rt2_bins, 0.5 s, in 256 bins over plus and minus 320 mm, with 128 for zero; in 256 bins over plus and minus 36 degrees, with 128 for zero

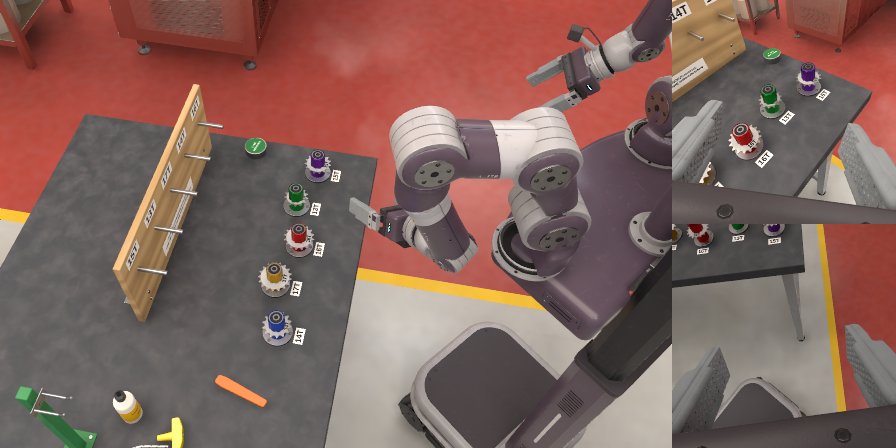R 311 -142 295, 49 52 -70, 72 -69 -2, 94. L 334 284 254, 89 -10 -44, -24 -93 -28, 94. Base. Camera -171 842 1252, 43 -38 -82, -64 -77 3

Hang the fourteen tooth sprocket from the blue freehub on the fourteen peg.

0 128 128 128 128 128 128 0 126 153 125 168 174 173 0 128 128 128
